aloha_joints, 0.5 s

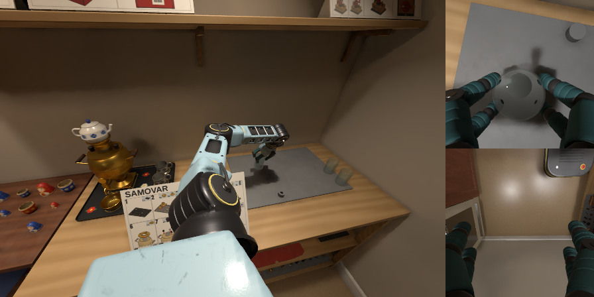R joints 25 128 -16 102 -54 95 90, 331 -477 1208, 0 0 -100, 0 100 0, 112, tips 19 -66 131, 19 66 131, -19 66 131, -19 -66 131. L joints 50 79 -59 70 -119 79 4, 413 675 929, -6 41 -91, 98 17 1, 42, tips 19 28 130, 19 -30 131, -19 -29 131, -19 27 131. Torso joints 741. Base. Head 78 36. Camera 72 86 1457, 17 79 -59, 98 -21 0
[0.865, 1.378, -1.034, 1.217, -2.069, 1.380, 0.072, 0.37, 0.019, 0.028, 0.130, 0.019, -0.030, 0.131, -0.019, -0.029, 0.131, -0.019, 0.027, 0.131, 0.435, 2.230, -0.278, 1.788, -0.939, 1.654, 1.578, 1.00, 0.019, -0.066, 0.131, 0.019, 0.066, 0.131, -0.019, 0.066, 0.131, -0.019, -0.066, 0.131, 0.741, 0.000, 0.000, 0.000, 1.362, 0.625]

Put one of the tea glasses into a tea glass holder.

[0.705, 1.822, -1.166, 1.532, -1.799, 1.162, 0.148, 0.24, 0.019, 0.015, 0.127, 0.019, -0.007, 0.124, -0.019, -0.007, 0.124, -0.019, 0.007, 0.124, 0.431, 2.229, -0.276, 1.787, -0.940, 1.653, 1.578, 1.00, 0.019, -0.066, 0.131, 0.019, 0.066, 0.131, -0.019, 0.066, 0.131, -0.019, -0.066, 0.131, 0.741, 0.000, 0.000, 0.000, 1.361, 0.625]
